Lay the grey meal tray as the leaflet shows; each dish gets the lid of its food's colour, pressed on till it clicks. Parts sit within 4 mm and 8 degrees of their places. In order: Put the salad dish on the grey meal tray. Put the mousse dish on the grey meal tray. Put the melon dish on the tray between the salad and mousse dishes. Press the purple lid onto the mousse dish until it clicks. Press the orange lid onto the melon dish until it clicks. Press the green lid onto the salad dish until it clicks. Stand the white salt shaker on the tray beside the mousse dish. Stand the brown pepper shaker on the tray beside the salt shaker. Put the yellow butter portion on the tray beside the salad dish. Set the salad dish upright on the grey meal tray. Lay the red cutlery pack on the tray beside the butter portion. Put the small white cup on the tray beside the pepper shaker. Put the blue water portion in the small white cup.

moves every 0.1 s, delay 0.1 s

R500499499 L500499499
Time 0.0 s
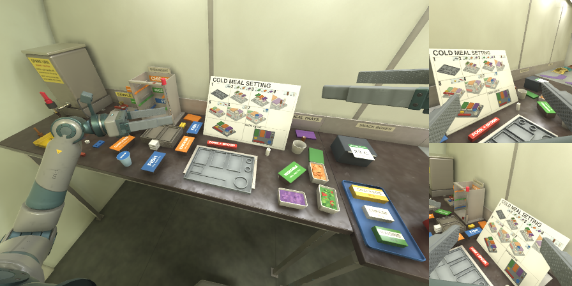C542 R566536335449529581584499554128e647587277 L458575367591507542542472414128e370628283

B498504498
B492515493
B485530486
R494497496 B479542481
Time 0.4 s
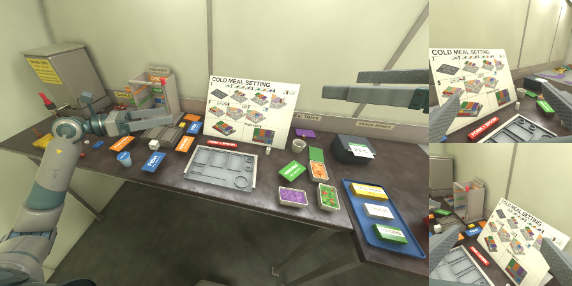C542 R566536335449529581584499554128e644586277 L458575367591507542542472414128e368628282

B476548478
B475549478
B478544480
B484533485
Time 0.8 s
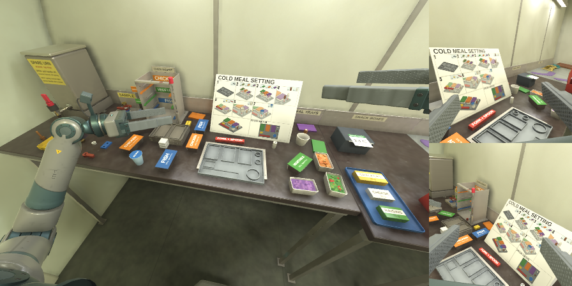C542 R567535335449529581584498554128e648587278 L458575368591506542542472414128e371628283

B491518491
hold
hold
hold
